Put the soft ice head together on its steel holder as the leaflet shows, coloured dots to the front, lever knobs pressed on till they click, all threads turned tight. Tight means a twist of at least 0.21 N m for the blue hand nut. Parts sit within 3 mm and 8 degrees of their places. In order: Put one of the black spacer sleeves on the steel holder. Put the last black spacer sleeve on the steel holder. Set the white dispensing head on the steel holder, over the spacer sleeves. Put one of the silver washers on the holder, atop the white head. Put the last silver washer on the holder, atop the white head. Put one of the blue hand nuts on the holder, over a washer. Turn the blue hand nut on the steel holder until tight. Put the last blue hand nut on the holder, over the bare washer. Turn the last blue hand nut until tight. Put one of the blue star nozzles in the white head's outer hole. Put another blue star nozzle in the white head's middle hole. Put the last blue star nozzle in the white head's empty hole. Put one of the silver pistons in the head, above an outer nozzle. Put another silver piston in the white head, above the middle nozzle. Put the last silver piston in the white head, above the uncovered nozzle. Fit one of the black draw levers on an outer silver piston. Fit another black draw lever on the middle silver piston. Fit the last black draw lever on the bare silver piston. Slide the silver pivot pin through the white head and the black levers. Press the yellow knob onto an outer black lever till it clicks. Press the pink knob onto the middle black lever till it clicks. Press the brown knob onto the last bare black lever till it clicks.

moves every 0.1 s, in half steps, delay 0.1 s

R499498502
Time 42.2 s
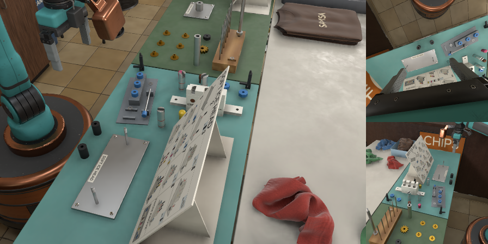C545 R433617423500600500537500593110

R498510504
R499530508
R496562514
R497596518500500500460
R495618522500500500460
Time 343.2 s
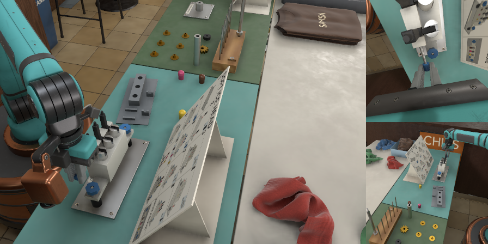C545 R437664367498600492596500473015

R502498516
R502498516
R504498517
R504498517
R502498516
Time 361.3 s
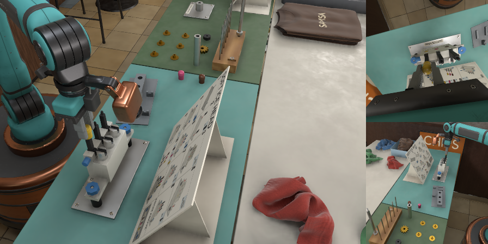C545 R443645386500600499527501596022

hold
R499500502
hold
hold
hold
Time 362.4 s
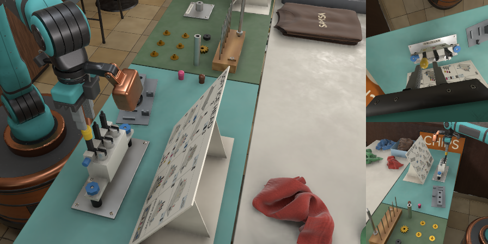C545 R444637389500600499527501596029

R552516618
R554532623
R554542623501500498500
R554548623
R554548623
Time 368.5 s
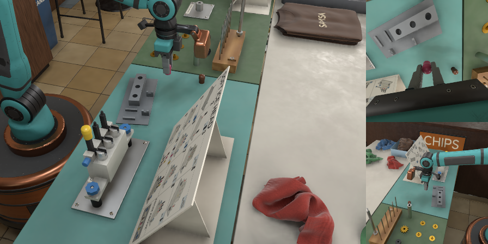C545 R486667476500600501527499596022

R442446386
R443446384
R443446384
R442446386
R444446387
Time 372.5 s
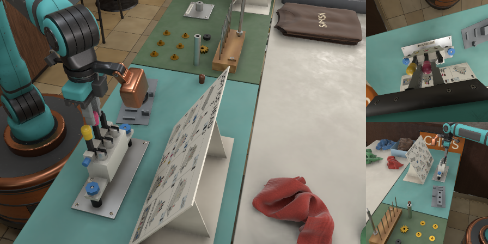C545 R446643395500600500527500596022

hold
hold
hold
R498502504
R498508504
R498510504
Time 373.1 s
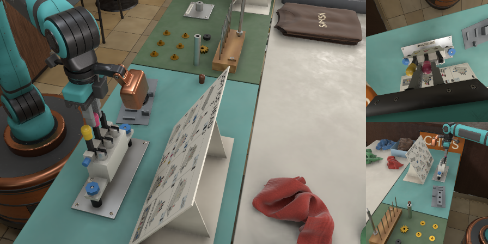C545 R446645395500600500527500596022

R499510502
R499512502
R499514502
hold
R499510502
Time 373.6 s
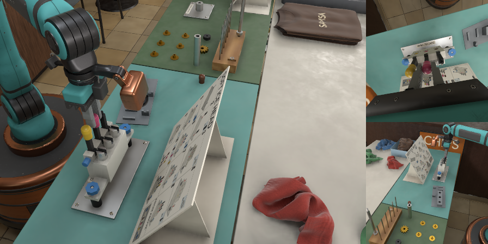C545 R445645395500600499527501596022

R499506502
R499500502
R499494502
R499488502
hold
R498488504
hold
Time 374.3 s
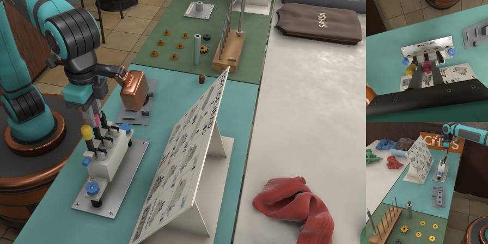C545 R446645395500600500527500596022

hold
R498494504
R498498504498500499510
R499498502500500500508
R499500502
hold
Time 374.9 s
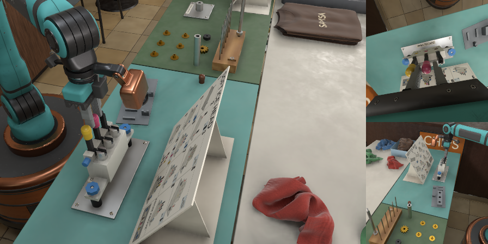C545 R445645396500600499527501596030

hold
hold
R498476504
R501456507
R511440520
R525442539
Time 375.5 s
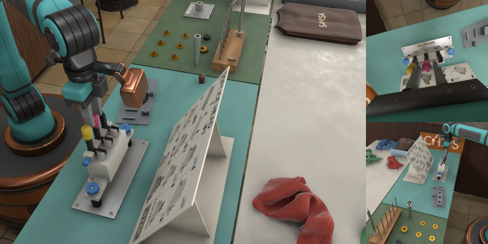C545 R446642396500600500527500596030

R543462566
R559488590500500500508
R569516603
R571536609
R572546607
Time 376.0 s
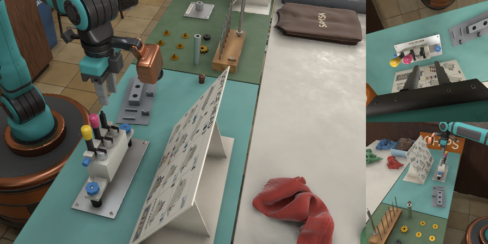C545 R455636409500600499527501596038

R571550609
R569550608
R570550606
R570550606
R572550607
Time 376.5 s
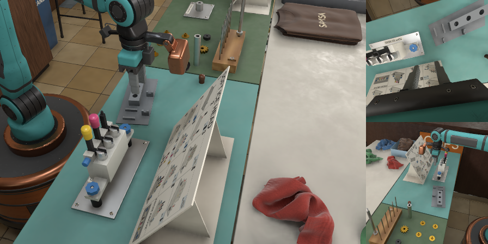C545 R471647431499600499527501596038

R572552607
R570552606
R570552606
R570550606
R570550606
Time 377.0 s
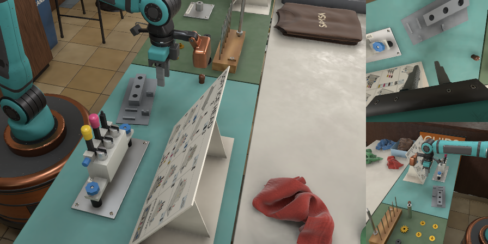C545 R487658453499600499527501596038

R571552604
R571552604
R571550604
R571550604
R569550603
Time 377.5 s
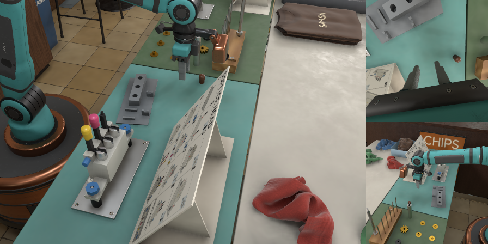C545 R502669475500600499527501596038

R564550595
R554544582
R540534560
R527522540
R513512521
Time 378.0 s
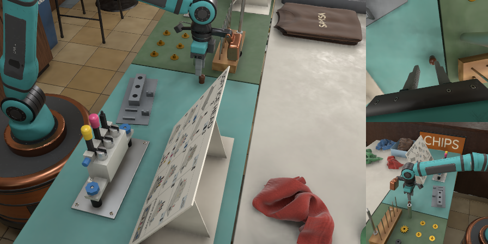C545 R516680494500600499527501596038

hold
hold
hold
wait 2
R497498497
R496498494
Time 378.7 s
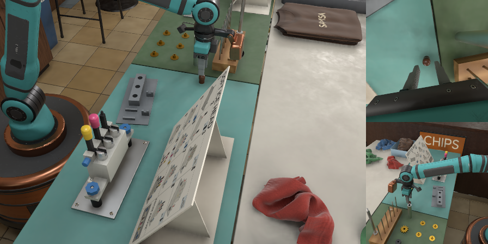C545 R518682497500600500527500596038

hold
R497496497
hold
hold
R496512498
R495528496
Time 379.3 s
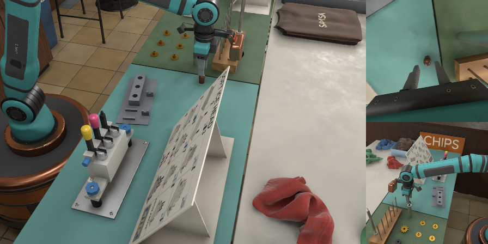C545 R517682496500600500527500596038

R495540496
R497542497
R496536498
R498526499
R498514499
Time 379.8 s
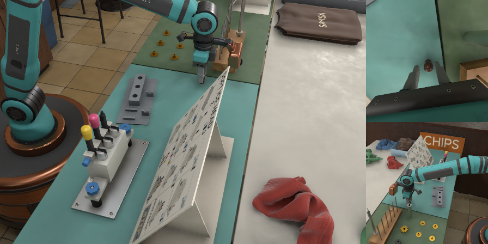C545 R517690495500600500527500596038

hold
hold
hold
R498498499500500500462
hold
hold
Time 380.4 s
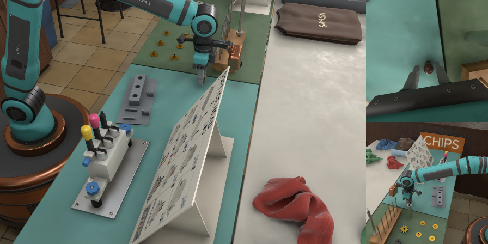C545 R517691495500600500527500596037

hold
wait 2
R496474498
R495450496
R487422486
R475408467
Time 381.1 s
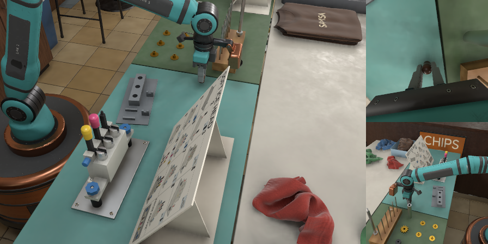C545 R517688495500600500527500596022

R454412439
R437424414
R423438400
R419444394500500500500
R417446393
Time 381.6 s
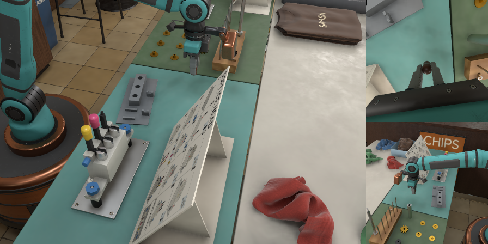C545 R507672483500600500527500596022

R418446391
R416446390
R418446391
R418446391
R417446393
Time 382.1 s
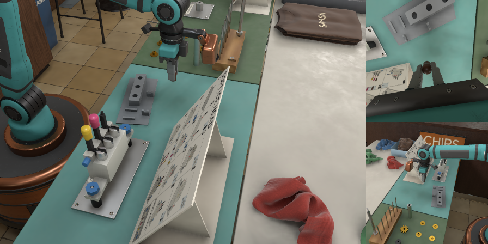C545 R490661460500600500527499596022

R418444391
R417446393497500501500
R420446392
R417446393
R417446393
